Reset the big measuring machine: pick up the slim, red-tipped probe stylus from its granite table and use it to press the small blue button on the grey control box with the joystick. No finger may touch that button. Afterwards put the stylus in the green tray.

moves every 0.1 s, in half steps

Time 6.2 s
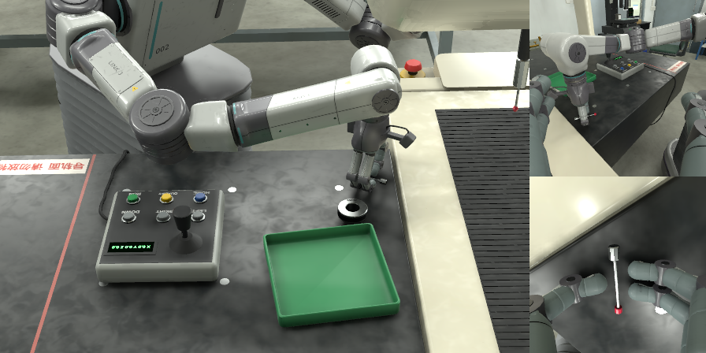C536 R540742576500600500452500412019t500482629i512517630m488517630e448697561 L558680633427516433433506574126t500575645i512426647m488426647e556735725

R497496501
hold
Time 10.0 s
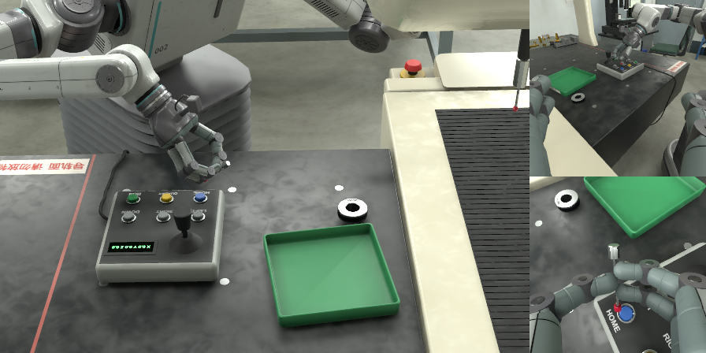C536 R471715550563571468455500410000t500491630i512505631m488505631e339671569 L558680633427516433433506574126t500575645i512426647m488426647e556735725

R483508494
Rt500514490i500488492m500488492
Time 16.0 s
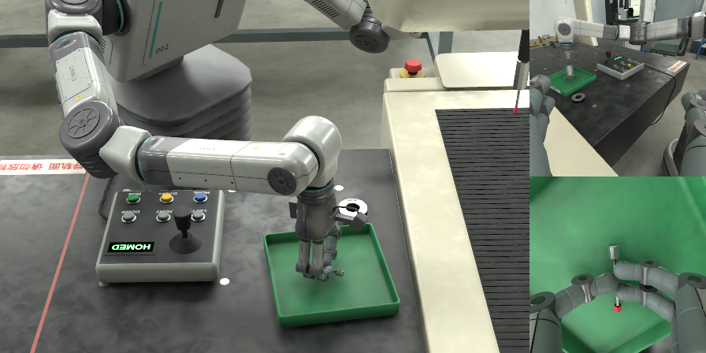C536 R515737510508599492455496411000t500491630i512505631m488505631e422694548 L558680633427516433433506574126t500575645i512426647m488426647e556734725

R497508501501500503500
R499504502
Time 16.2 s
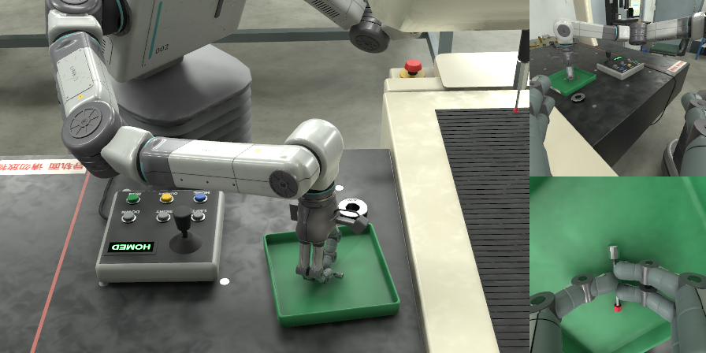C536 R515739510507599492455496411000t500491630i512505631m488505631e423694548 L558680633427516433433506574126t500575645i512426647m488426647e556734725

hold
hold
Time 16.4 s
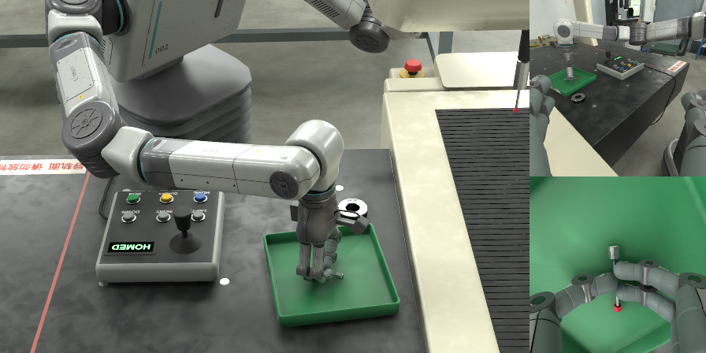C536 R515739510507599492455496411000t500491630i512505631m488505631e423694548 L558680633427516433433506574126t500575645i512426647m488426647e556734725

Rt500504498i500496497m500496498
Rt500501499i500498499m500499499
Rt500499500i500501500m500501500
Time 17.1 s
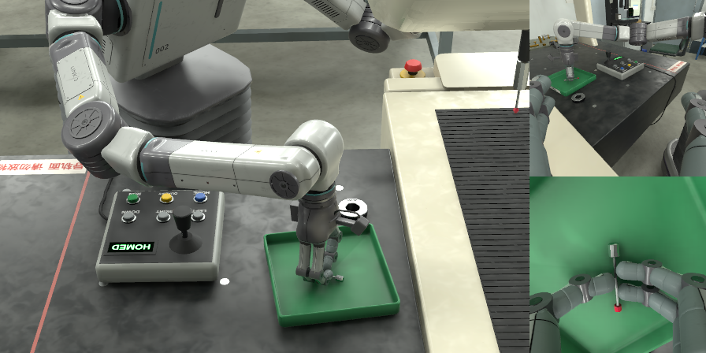C536 R515739510507599492455496411002t500489630i512508631m488508631e423694548 L558680633427516433433506574126t500575645i512426647m488426647e556734725

Rt500495500m500507500
hold
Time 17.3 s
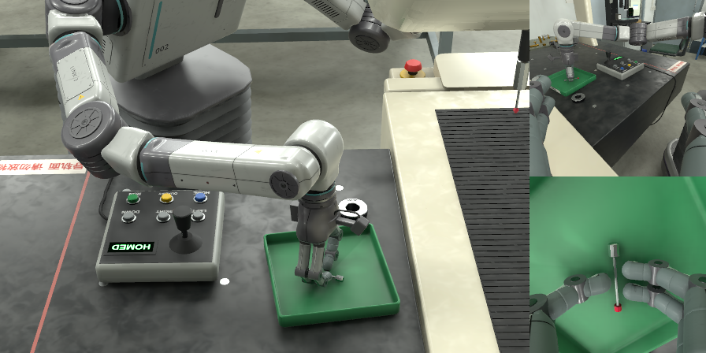C536 R515739510507599492455496411012t500484630i512513631m488513631e423694548 L558680633427516433433506574126t500575645i512426647m488426647e556734725

hold
R497494501
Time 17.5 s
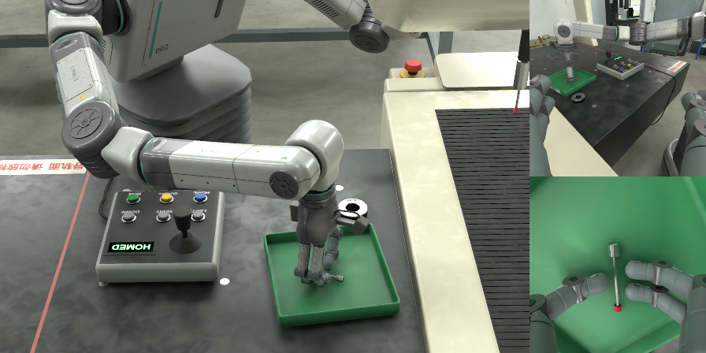C536 R515739510507599492455496411014t500484630i512515631m488515631e423694548 L558680633427516433433506574126t500575645i512426647m488426647e556734725

R497482501
R496466503t500498500i500502500m500502500
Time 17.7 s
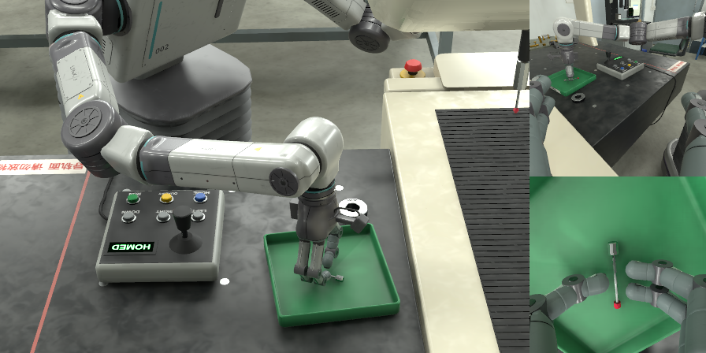C536 R515737510507599492455496411015t500483630i512515631m488515631e423694548 L558680633427516433433506574126t500575645i512426647m488426647e556735725

R496450505495500496500t500493500i500507500m500508500
R492440507490500489500t500488500i500513500m500513500
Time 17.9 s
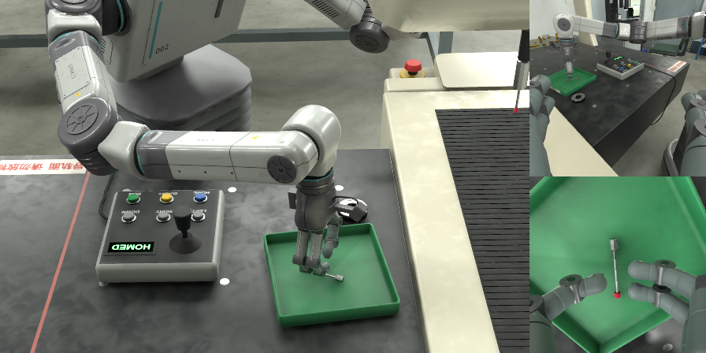C536 R515733510508599491455496411019t500481630i512517631m488517631e422692548 L558680633427516433433506574126t500575645i512426647m488426647e556734725

R486434511484500483500t500487500i500513500m500514500
R482436514479500479500m500509500
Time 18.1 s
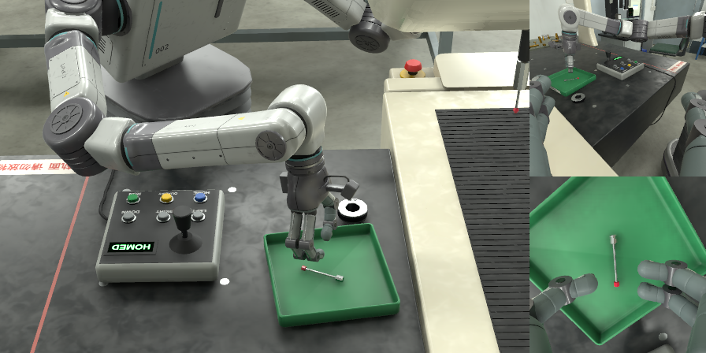C536 R513724511516597483455492411039t500471630i512527631m488528631e417691546 L558680633427516433433506574126t500575645i512426647m488426647e556734725

R482438518477500478500
R478440523476500477500
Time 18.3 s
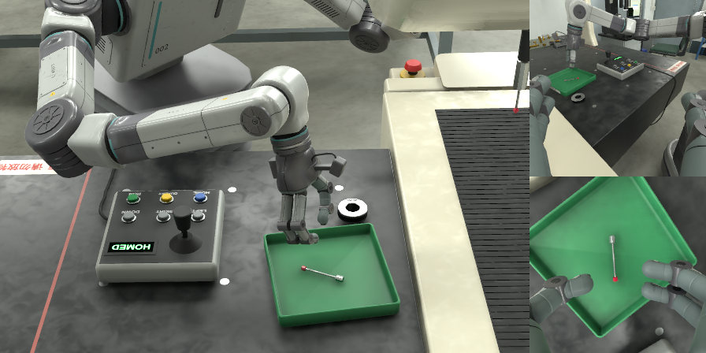C536 R512718513525593474454488412044t500469630i512530631m488530631e410691545 L558680633427516433433506574126t500575645i512426647m488426647e556734725

R474442527476500475500
R471448528478500476500
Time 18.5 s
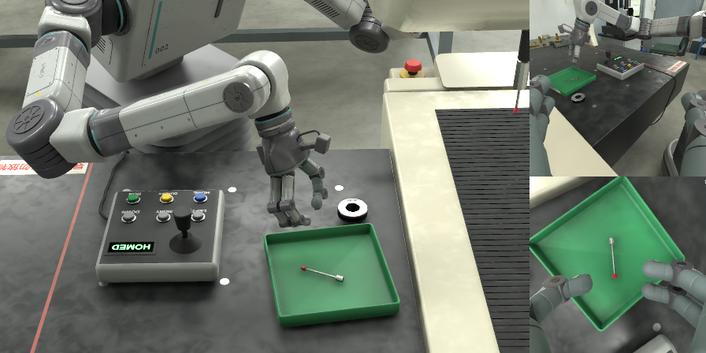C536 R509712516533588466452484414045t500468630i512530631m488530631e402690544 L558680633427516433433506574126t500575645i512426647m488426647e556734725

R474458525482498482500
R482470520488498488500
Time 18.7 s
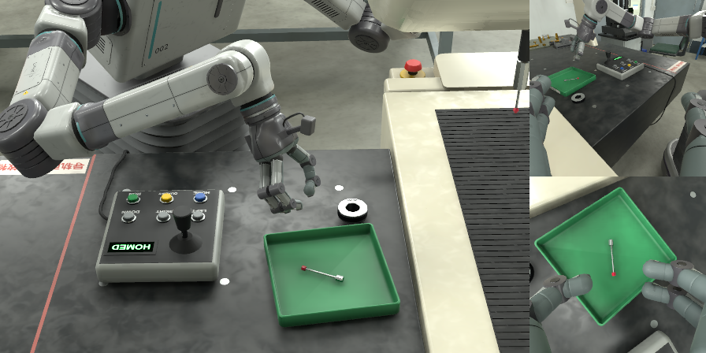C536 R507708518539583460452481414045t500468630i512530631m488530631e396690544 L558680633427516433433506574126t500575645i512426647m488426647e556734725

R490484511495500493500
hold
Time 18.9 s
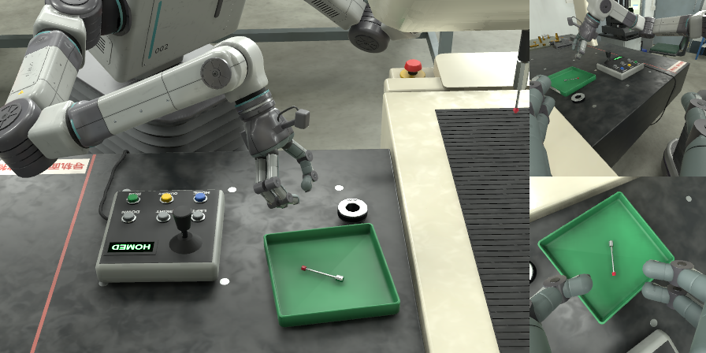C536 R506707519540582459451481415045t500468630i512530631m488530631e393690545 L558680633427516433433506574126t500575645i512426647m488426647e556734725

hold
hold
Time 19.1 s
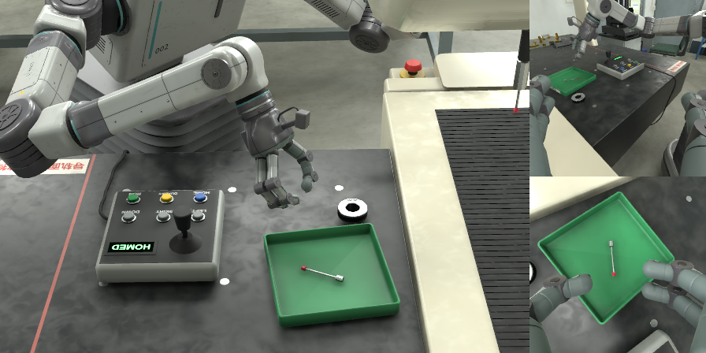C536 R506707519540582459451481415045t500468630i512530631m488530631e393690545 L558680633427516433433506574126t500575645i512426647m488426647e556734725

hold
hold
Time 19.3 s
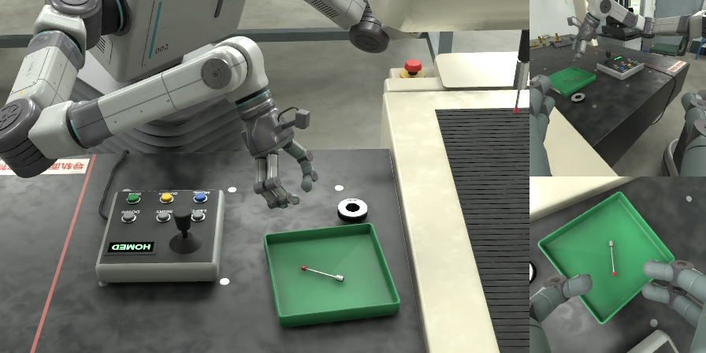C536 R506707519540582459451481415045t500468630i512530631m488530631e393690545 L558680633427516433433506574126t500575645i512426647m488426647e556734725

hold
hold
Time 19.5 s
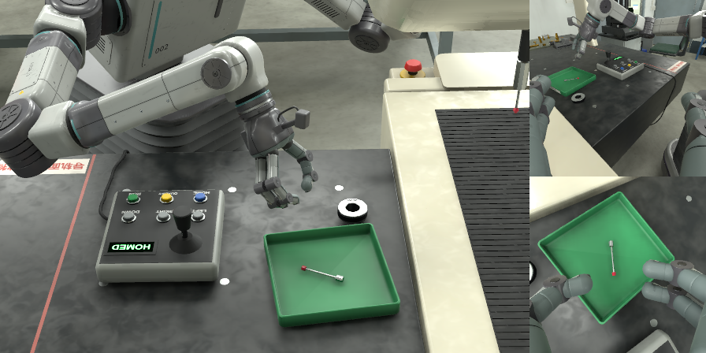C536 R506707519540582459451481415045t500468630i512530631m488530631e393690545 L558680633427516433433506574126t500575645i512426647m488426647e556734725

hold
hold
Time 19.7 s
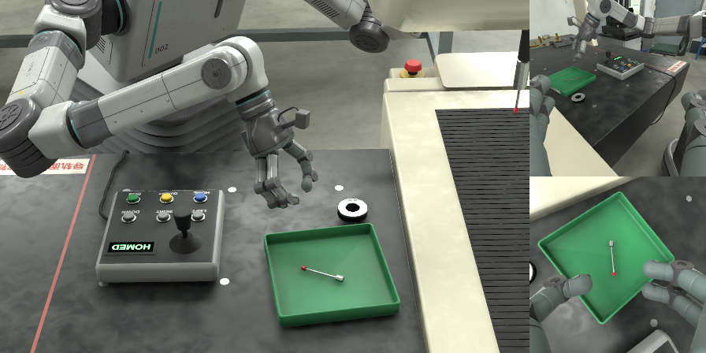C536 R506707519540582459451481415045t500468630i512530631m488530631e393690545 L558680633427516433433506574126t500575645i512426647m488426647e556734725

done
